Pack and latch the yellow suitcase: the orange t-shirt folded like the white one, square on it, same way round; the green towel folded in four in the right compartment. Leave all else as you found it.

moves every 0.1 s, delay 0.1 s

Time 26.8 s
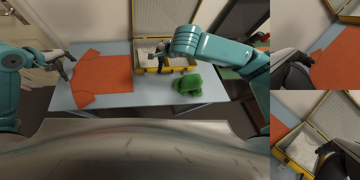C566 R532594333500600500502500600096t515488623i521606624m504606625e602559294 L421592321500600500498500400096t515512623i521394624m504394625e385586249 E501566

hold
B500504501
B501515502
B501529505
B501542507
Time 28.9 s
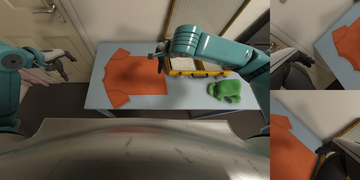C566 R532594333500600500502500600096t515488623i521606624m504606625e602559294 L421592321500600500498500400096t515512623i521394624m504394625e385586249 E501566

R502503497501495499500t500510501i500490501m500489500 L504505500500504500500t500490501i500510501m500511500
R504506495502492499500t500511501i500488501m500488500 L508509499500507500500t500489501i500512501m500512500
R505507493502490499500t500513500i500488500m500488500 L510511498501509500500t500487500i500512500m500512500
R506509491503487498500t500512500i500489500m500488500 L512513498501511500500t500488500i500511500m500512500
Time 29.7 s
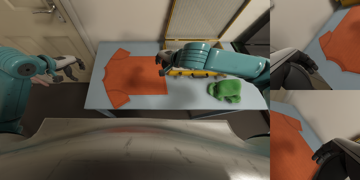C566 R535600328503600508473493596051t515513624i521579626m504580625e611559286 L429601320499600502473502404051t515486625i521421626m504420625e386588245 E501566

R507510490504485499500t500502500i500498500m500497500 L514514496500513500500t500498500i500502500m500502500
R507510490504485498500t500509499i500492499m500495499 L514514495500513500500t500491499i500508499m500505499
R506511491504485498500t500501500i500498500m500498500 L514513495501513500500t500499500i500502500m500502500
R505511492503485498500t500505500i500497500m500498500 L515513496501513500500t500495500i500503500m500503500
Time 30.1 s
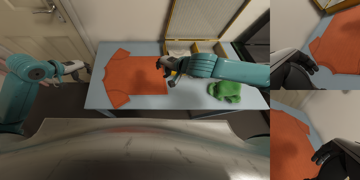C566 R538604324503599514453489587042t515519624i521575625m504577625e618559278 L435607318499600503456502410042t515481624i521425625m504423625e387588242 E501566

R505510492503485498500t500497500i500503500m500500501 L515513496501513500500t500503500i500497500m500500501
R505510492504485498500i500502500 L515512495501514500500i500498500
R505510492504484498500m500501500 L514512494501514500500m500499500
R505510492504484498500 L514511494500513500500
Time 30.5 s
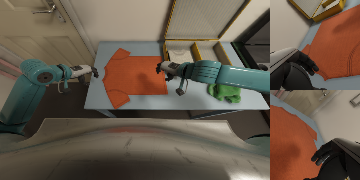C566 R540609321503598520434487574045t515517624i521577625m504577626e623557271 L441612316500600504439503421045t515483624i521423625m504423626e387589241 E501566

R505511492503485498500 L515511494500513501500
R504511492503486498500 L516511494501513501500
R504511492504486498500 L516511494502513501500
R504512492505486497500e504494494 L517512491503514501500
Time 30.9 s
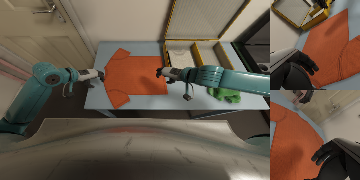C566 R542613318501597525419486557046t515516624i521577625m504578625e627555266 L448617314499600505425503434046t515484624i521423625m504423625e387589242 E501566

R504514492505487495500 L520513489504515501500
R504514491505488495500 L521513486504515502500
R504514491505488495500 L521512485504515502500
R504514491505488495500 L521512483504515502500e506506496
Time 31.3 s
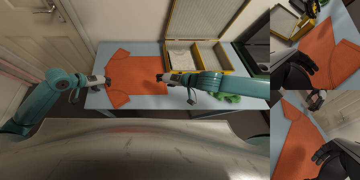C566 R543618315501594533409487540046t515516624i521577625m504578625e628554263 L456622309498599511413504451046t515484624i521423625m504423625e389590242 E501566

R503515492505488495500 L520512482504515502500
R503514492506488495500 L520512480504515503500
R503514492506488495500 L520511479504515503500
R503514492505488495500 L521510478504515502500
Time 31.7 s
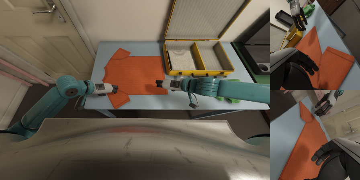C566 R545624312502591541403492523046t515516624i521577625m504578625e629554262 L464627301498598518404503472046t515484624i521423625m504423625e391592240 E501566

R503514493505488495500 L520509478504515502500
R502513494505489496500 L518508479504513502500
R501511495504490496500 L516506481503511502500
R501508496503493497500 L512504485502509501500
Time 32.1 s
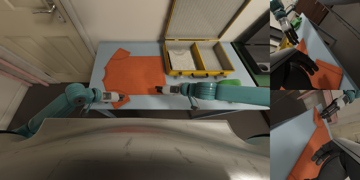C566 R546630309500588548400497506046t515516624i521577625m504578625e629555261 L472630293499597524400501491046t515484624i521423625m504423625e393594239 E501566

R501505498502495498500 L508503490502507501500
R500503499501497499500 L504502495
hold
R500500500
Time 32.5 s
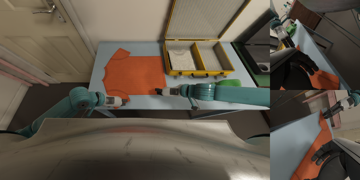C566 R546632308499587550400500499046t515516624i521577625m504578625e629555262 L475631289500597526400500500046t515484624i521423625m504423625e394595239 E501566

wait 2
R500502500498500500500 L500502502499500499500
R499504500495500501500 L500504503
R499505501494500501500 L499505503498500499500
R500504501494500501500 L499505503498500499500
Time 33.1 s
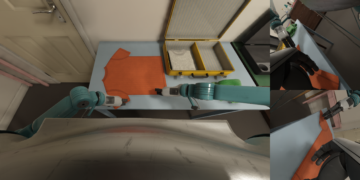C566 R546632308499588547400499499046t515516624i521577625m504578625e628554263 L475632290500597525400501499046t515484624i521423625m504423625e394595239 E501566

R500504500494500502500 L499505504498500499500
R499504500494500502500 L499505504498500499500
R499505500493500501500 L499504503
R500505501494500501500 L499504502498500499500
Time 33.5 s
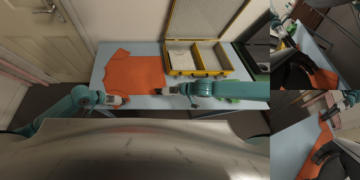C566 R545634308497592540400497499046t515516624i521577625m504578625e627552267 L475634291502597522400502499046t515484624i521423625m504423625e394595240 E501566

L500503502
R500501500499500500500
R500500500
hold
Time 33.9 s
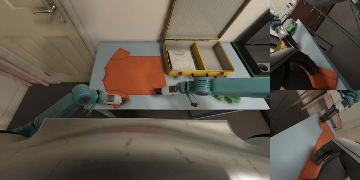C566 R545636308496594534400496499046t515516624i521577625m504578625e626551270 L475636292503598520400503499046t515484624i521423625m504423625e394595241 E501566

hold
L500501499
R500501500
L500501500
hold
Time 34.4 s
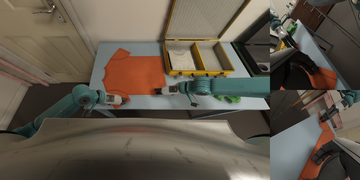C566 R545636308496594534400496499046t515516624i521577625m504578625e626551270 L475636292503598521400503499046t515484624i521423625m504423625e394595241 E501566

hold
R500501500 L500501500
R500502500 L500502500
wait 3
Rt501500501
Lt500500501
hold
Rt501503500i500498500m500498500 Lt500497500i500502500m500502500
R499502501t500506500i500495500m500495500 Lt500494500i500505500m500505500
R498502501i500495500m500495500 L502502500m500505500
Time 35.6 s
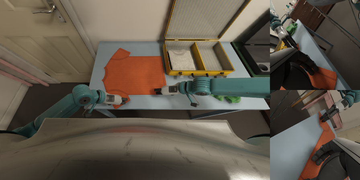C566 R545636308497594535400496499046t515516625i521577625m504577625e626551270 L475636292503598521400503499045t515483625i521423625m504423625e394595241 E501566

R497502500t501506500i500495500m500495500 L503502500500500501500t501495500i500505500m500505500
R497502500t501506500i500495500m500495500 L503502500t501495500i500505500m500505500
R497502499t501506500i500495500m500495500 L503502500t501495500i500505500m500505500
R497502500t501506500i500495500m500495500 L503502501t500495500i500505500m500505500
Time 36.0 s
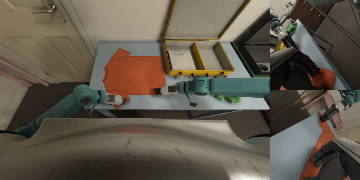C566 R544636308496594535400496500034t514522625i521571626m504571625e625552271 L476636292502598521400502499033t515478625i521429625m504430625e395596241 E501566

R497502500t502506500i500494500m500495500 L503502501t500494500i500505500m500505500
R497502500t501506500i500494500m500495500 L503502500500500501500t500494500i500505500m500505500
R497502500t501506500i500494500m500495500 L502502500t501494500i500505500m500505500
R498502500t501506500i500494500m500495500 L502502500t501494500i501505500m500505500
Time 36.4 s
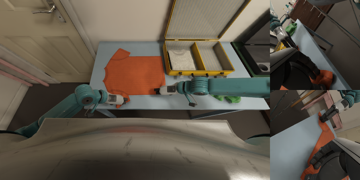C566 R543636308496594535400496499021t514529625i521565626m504564625e625553271 L477636292502598521400502499021t514472625i521434625m504436625e396597242 E501566

R498502500t501506500i500494500m500495500 L502502500t500494500i501505500m500505500
R498502500t501507500i500493500m500495500 L503502500t500494500i500505500m500506500
R498502500t501507499i500493499m500494499 L503502500500500501500t500494500i500505500m500506500
R498502500t500507499i500492499m500494499 L503502500500500502500t500494499i500505500m500506499
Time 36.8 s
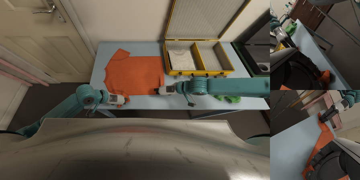C566 R542636308496594535400496499008t515535625i521559626m504558626e625553272 L479636292502598521400502499009t515465625i521440625m504442626e398597242 E501566

R497502500t500506499i500493499m500495500 L502502500t500493499i500505500m500506499
Rt500507500i500493499m500495500 L502503500t500492500i500506500m500506500
R498502500t501503499i500498499m500495500 L501503500t500495500i500506500m500506500
Rm500494499 Lt500497498i500507499m500506499
